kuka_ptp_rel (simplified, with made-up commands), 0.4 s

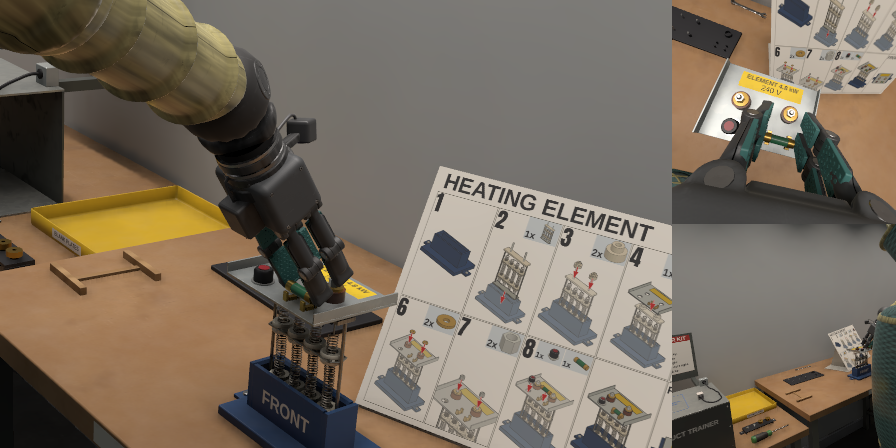R joints 154 57 20 124 84 41 48, 703 -351 217, 54 10 -84, 18 -98 0, 39. Torso joints 594. Camera 169 -1254 646, 49 80 -34, 86 -50 9

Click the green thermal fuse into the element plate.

PTP_REL {A1 -1.29, A2 -0.24, A3 -0.06, A4 -0.22, A5 -1.28, A6 -0.85, A7 0.90}
GRIP(31.1)
